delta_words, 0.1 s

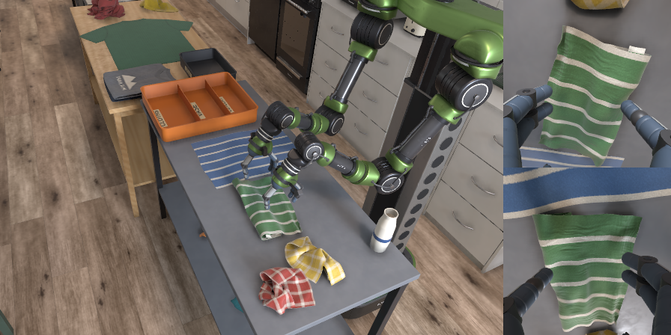R 81 986 1114, 4 100 -7, 92 -1 39, 82, tips 0 -50 146, 12 49 147, -12 49 147. L 150 986 970, -2 100 7, -88 1 -47, 81, tips 0 49 146, 12 -49 147, -12 -49 146. Base. Camera 1083, 4 65 76, 100 -5 0

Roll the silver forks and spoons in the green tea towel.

R left 17 near 19 tipnear 1 open 1t500500500i500500500m500500500 L left 26 tipaway 1 cw 1 tipleft 1 open 1t500501500i500500500m500500500 B500500500
